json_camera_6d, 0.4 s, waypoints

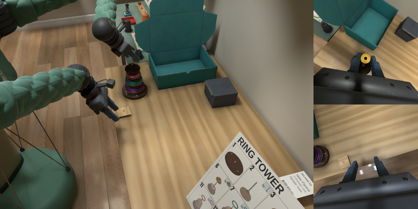R -158 32 991, 51 58 63, 15 67 -73, 48. L -96 -209 1156, 51 37 78, 56 55 -62, 29. Base. Camera 816, -2 -74 -68
{"right": {"position": [-0.158, 0.032, 0.991], "rotation": [0.849, -0.463, -0.253, 0.145, 0.667, -0.731], "gripper": 0.048}, "left": {"position": [-0.096, -0.209, 1.156], "rotation": [0.653, -0.754, -0.071, 0.562, 0.545, -0.622], "gripper": 0.029}, "base": [0.000, 0.000, 0.000]}

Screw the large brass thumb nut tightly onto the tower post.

{"right": {"position": [-0.158, 0.032, 0.991], "rotation": [0.849, -0.463, -0.253, 0.145, 0.667, -0.731], "gripper": 0.048}, "left": {"position": [-0.100, -0.208, 1.155], "rotation": [0.653, -0.754, -0.071, 0.562, 0.546, -0.622], "gripper": 0.001}, "base": [0.000, 0.000, 0.000]}
